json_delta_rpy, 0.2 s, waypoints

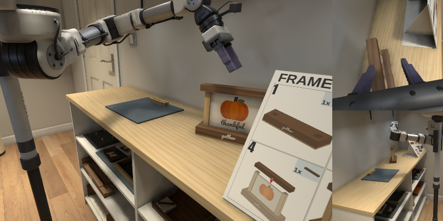R 762 -48 254, 38 -42 -82, -75 -67 -1, 60. Base. Camera 395 -586 327, 27 91 -32, 96 -28 0

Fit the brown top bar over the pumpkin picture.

{"arm": {"position": {"x": -14.7, "y": -5.6, "z": 10.0}, "rotation": {"roll": -0.1, "pitch": 0.2, "yaw": -0.1}}, "base": {"forward": -0.1, "left": -0.1, "turn_left": 0.0}}
